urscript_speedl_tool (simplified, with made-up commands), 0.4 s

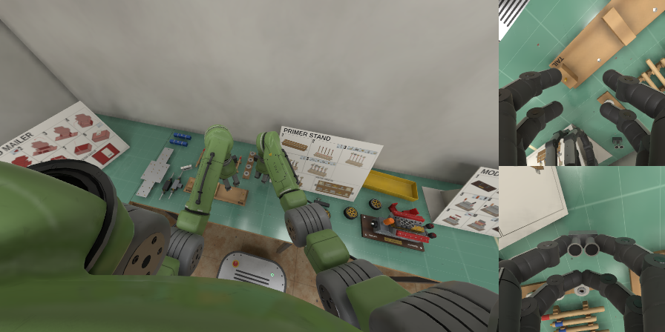R 68 766 414, 0 100 1, -45 1 -89, 18, tips 18 -15 147, 18 19 146, -18 5 142, -18 -6 142. L -88 660 336, 0 100 0, -50 0 86, 37, tips 18 26 146, 18 -27 147, -18 -27 147, -18 27 146. Base. Camera 852, 0 85 52, 100 0 0

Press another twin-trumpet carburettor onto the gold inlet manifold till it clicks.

right: speedl(in_tool([0.115, 0.070, -0.099, 0.00, 0.00, 0.00]), a=5)
right: rq_move(247)
right: set_thumb([0.000, 0.000, 0.000])
right: set_index([0.000, 0.000, 0.000])
right: set_middle([0.000, 0.000, 0.000])
right: set_ring([0.000, 0.000, 0.000])
left: speedl(in_tool([0.000, -0.001, 0.000, 0.00, 0.00, 0.00]), a=5)
left: rq_move(180)
left: set_thumb([0.000, 0.000, 0.000])
left: set_index([0.000, 0.000, 0.000])
left: set_middle([0.000, 0.000, 0.000])
left: set_ring([0.000, 0.000, 0.000])
set_base([0.000, 0.000, 0.000])
